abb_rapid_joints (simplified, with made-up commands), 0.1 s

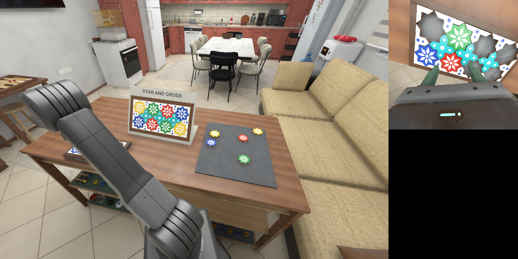R joints -46 55 53 0 71 48, 564 424 62, 0 1 -100, -3 -100 -1, 71. Torso joints 342. Base. Camera -85 -15 633, 75 -16 -64, -21 -98 0
MoveAbsJ [-45.7,55.4,53.0,0.1,71.1,47.5], v10, fine, tool0;
g_MoveTo 70.9;
Set_torso [342.0];
Set_base [0.0,0.0,0.0];

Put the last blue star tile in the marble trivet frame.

MoveAbsJ [-44.2,52.0,57.2,0.1,70.3,46.5], v200, fine, tool0;
